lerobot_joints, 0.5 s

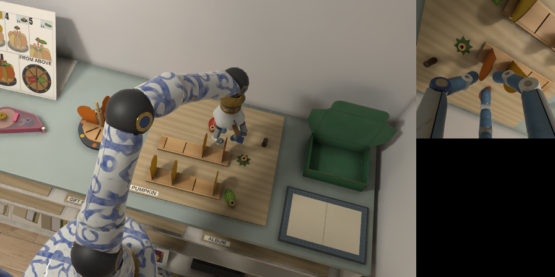R joints 0 35 -32 89 19 61 -127, 527 -200 118, 0 -2 -100, -1 100 -2, 27, tips 0 -21 147, 18 11 146, -18 11 147. Torso joints 473. Base. Camera -142 -243 1145, 53 8 -85, 25 -97 7
{"j1.pos": 0.4, "j2.pos": 35.2, "j3.pos": -32.1, "j4.pos": 88.6, "j5.pos": 19.0, "j6.pos": 61.1, "j7.pos": -127.4, "grip.pos": 19, "thumb_x.pos": 0.0, "thumb_y.pos": -21.5, "thumb_z.pos": 146.9, "index_x.pos": 18.4, "index_y.pos": 10.6, "index_z.pos": 146.5, "middle_x.pos": -18.4, "middle_y.pos": 10.6, "middle_z.pos": 146.6, "t1.pos": 472.9, "forward.pos": 0.0, "left.pos": 0.0, "turn_left.pos": 0.0}

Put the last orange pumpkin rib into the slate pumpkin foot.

{"j1.pos": 1.3, "j2.pos": 36.9, "j3.pos": -31.0, "j4.pos": 89.9, "j5.pos": 19.8, "j6.pos": 58.2, "j7.pos": -128.1, "grip.pos": 5, "thumb_x.pos": 0.0, "thumb_y.pos": -9.5, "thumb_z.pos": 147.0, "index_x.pos": 11.8, "index_y.pos": 6.2, "index_z.pos": 146.6, "middle_x.pos": -9.8, "middle_y.pos": 6.1, "middle_z.pos": 146.8, "t1.pos": 473.0, "forward.pos": -0.1, "left.pos": 0.1, "turn_left.pos": 0.0}
